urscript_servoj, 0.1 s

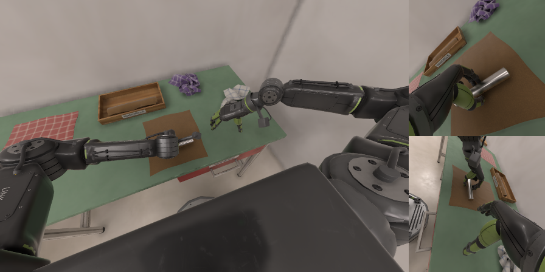R joints 70 78 -86 125 90 -44 -20, 368 -227 953, 1 0 -100, 47 88 1, 96, tips 15 -12 123, 21 106 124, 4 106 125, -13 106 122, -28 102 103. L joints 71 19 -104 112 29 -87 105, 411 4 866, 0 0 -100, -100 -4 0, 33, tips 15 -23 124, 24 -71 125, 6 -71 125, -10 -40 66, -22 -39 60. Torso joints 474. Base. Head -20 58. Camera 88 -26 1428, 50 -18 -85, -34 -94 0
servoj([1.2247, 1.3606, -1.4953, 2.1786, 1.5680, -0.7703, -0.3528]) # right
rq_move(0) # right
set_thumb([0.015, -0.012, 0.123]) # right
set_index([0.021, 0.106, 0.124]) # right
set_middle([0.004, 0.106, 0.125]) # right
set_ring([-0.013, 0.106, 0.122]) # right
set_little([-0.028, 0.102, 0.103]) # right
servoj([1.2401, 0.3232, -1.8234, 1.9612, 0.5017, -1.5244, 1.8365]) # left
rq_move(168) # left
set_thumb([0.015, -0.023, 0.124]) # left
set_index([0.024, -0.071, 0.125]) # left
set_middle([0.006, -0.071, 0.125]) # left
set_ring([-0.010, -0.040, 0.066]) # left
set_little([-0.022, -0.039, 0.060]) # left
set_torso([0.474])
set_base([0.000, 0.000, 0.0000])
set_head([-0.3477, 1.0120])

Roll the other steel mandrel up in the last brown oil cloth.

servoj([1.2238, 1.3573, -1.4952, 2.1804, 1.5708, -0.7718, -0.3579]) # right
rq_move(53) # right
set_thumb([0.015, 0.004, 0.124]) # right
set_index([0.021, 0.094, 0.125]) # right
set_middle([0.004, 0.094, 0.125]) # right
set_ring([-0.013, 0.095, 0.121]) # right
set_little([-0.028, 0.095, 0.106]) # right
servoj([1.2574, 0.3290, -1.8035, 1.9831, 0.5253, -1.5438, 1.8271]) # left
rq_move(137) # left
set_thumb([0.015, -0.017, 0.124]) # left
set_index([0.024, -0.077, 0.125]) # left
set_middle([0.006, -0.077, 0.125]) # left
set_little([-0.021, -0.039, 0.060]) # left
set_base([0.000, 0.000, 0.0001])
